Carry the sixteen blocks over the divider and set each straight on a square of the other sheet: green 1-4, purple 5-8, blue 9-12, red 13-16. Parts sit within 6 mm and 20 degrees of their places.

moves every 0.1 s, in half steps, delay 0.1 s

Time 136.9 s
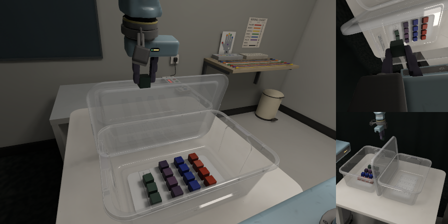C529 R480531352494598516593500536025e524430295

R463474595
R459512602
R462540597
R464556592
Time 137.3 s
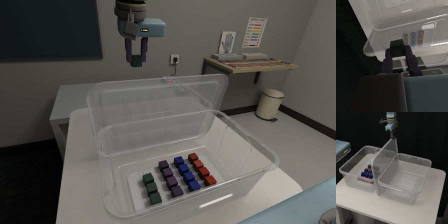C529 R472531372494599516593500537025e516439308

R466568588502498501500
R467574582
R470578576
R472584571499500502500
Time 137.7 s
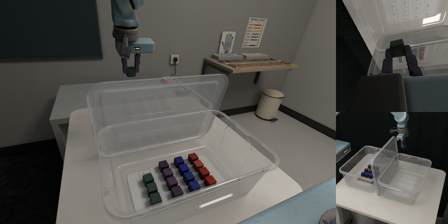C529 R465547390494599516593500538025e507455324

R476590568
R477594560
R478600554
R480602550502500501500
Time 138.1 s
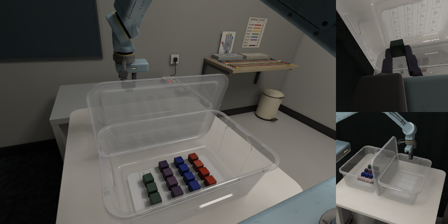C529 R459569405494599515593500538025e502475337

R484602546
R486602538
R488598530
R494578517
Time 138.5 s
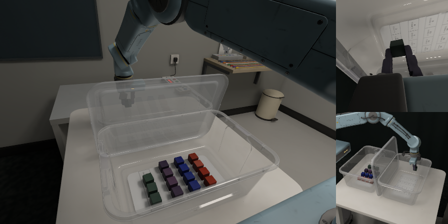C529 R457587412494599516593500538025e499497345

R498562508
R497538501
R498524499
R500510500
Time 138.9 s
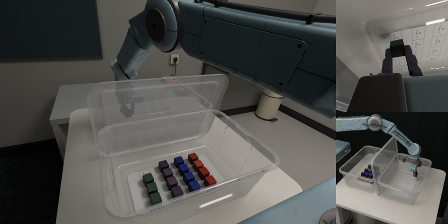C529 R456597413493598516593500538025e499505347

hold
hold
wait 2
R498514499
R496528500
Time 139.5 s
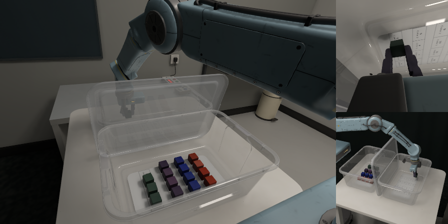C529 R456597413493598516593500538025e499506347

R496538500
R498536499
R498526499
R500516500
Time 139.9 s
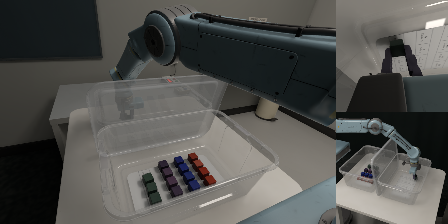C529 R456605413493599516593500538025e498513347

R500508500
R499504502500500500511
hold
hold
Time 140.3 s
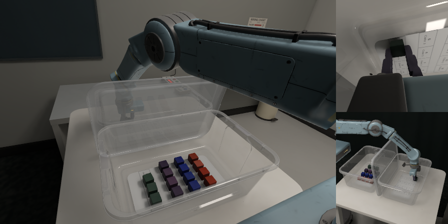C529 R455607413493598516593500538027e498514348

hold
hold
hold
R499488497
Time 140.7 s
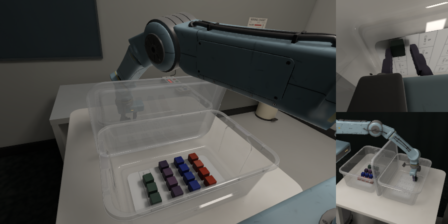C529 R455607413493598516593500538036e498514348

R497474496
R497450496
R501432494
R503412484
